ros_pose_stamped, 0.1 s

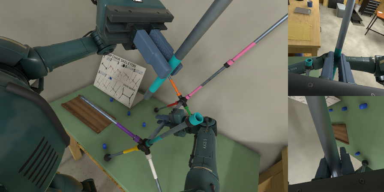R 506 94 214, -38 81 -44, 18 -40 -90, 18. L 326 -92 595, 11 -89 -44, -99 -13 3, 11. Base. Camera 206 -227 677, 42 67 -61, 87 -48 8
right_pose: {position: {x: 0.5062, y: 0.0937, z: 0.2143}, orientation: {x: -0.828, y: -0.183, z: 0.115, w: 0.518}}
right_gripper: {position: 0.0183}
left_pose: {position: {x: 0.3256, y: -0.0920, z: 0.5948}, orientation: {x: 0.644, y: -0.551, z: 0.390, w: 0.360}}
left_gripper: {position: 0.0111}
base: {forward: 0.0000, left: 0.0000, turn_left: 0.000}

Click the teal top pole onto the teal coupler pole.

right_pose: {position: {x: 0.5061, y: 0.0929, z: 0.2074}, orientation: {x: -0.828, y: -0.183, z: 0.115, w: 0.517}}
right_gripper: {position: 0.0002}
left_pose: {position: {x: 0.3517, y: -0.1138, z: 0.5918}, orientation: {x: 0.645, y: -0.550, z: 0.390, w: 0.360}}
left_gripper: {position: 0.0001}
